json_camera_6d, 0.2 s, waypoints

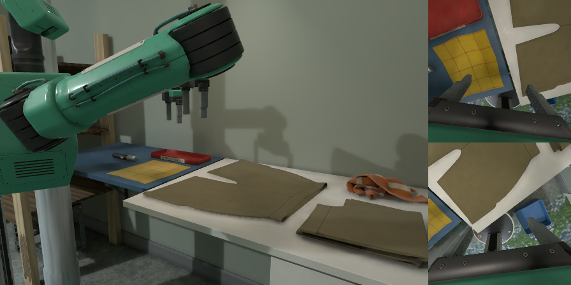R -60 -92 857, 0 98 19, 48 17 -86, 110. L -169 -99 1201, 0 98 19, 48 17 -86, 110. Base. Camera 383, 0 -98 -19
{"right": {"position": [-0.060, -0.092, 0.857], "rotation": [0.878, -0.087, 0.470, 0.478, 0.169, -0.862], "gripper": 0.110}, "left": {"position": [-0.169, -0.099, 1.201], "rotation": [0.877, -0.088, 0.472, 0.480, 0.169, -0.861], "gripper": 0.110}, "base": [0.000, 0.000, 0.000]}

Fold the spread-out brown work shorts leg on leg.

{"right": {"position": [-0.060, -0.092, 0.856], "rotation": [0.878, -0.088, 0.470, 0.478, 0.170, -0.862], "gripper": 0.110}, "left": {"position": [-0.169, -0.099, 1.200], "rotation": [0.878, -0.089, 0.471, 0.479, 0.170, -0.861], "gripper": 0.110}, "base": [-0.008, 0.000, 0.021]}
